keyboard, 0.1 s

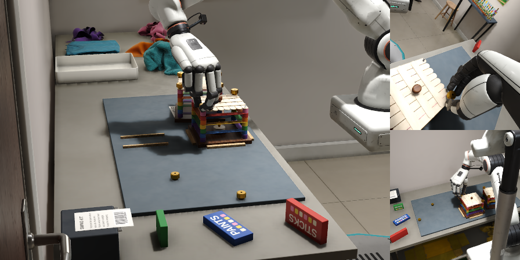R 21 572 1710, 0 100 0, 60 0 -80, 16, tips 21 46 177, 33 85 178, 9 83 178, -14 57 94, -30 55 84. Base. Camera 711, 0 36 93, 100 0 0

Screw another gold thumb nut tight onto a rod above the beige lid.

> s1 e1 x2 thumb 0 2 0 index 0 1 0 middle 0 -1 0
